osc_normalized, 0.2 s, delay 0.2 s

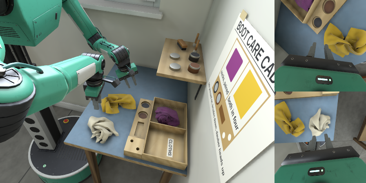R 380 -214 202, 0 -1 -100, -5 -100 1, 30. L 517 22 138, 32 9 -94, -87 -35 -33, 30. Base. Camera 547 -704 731, 1 75 -66, 100 5 7

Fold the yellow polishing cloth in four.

[0.068, 0.065, -0.039, 0.000, 0.003, 0.199, 0.46, -0.063, 0.071, -0.017, -0.046, 0.087, 0.161, 0.46, 0.000, 0.000, 0.000]
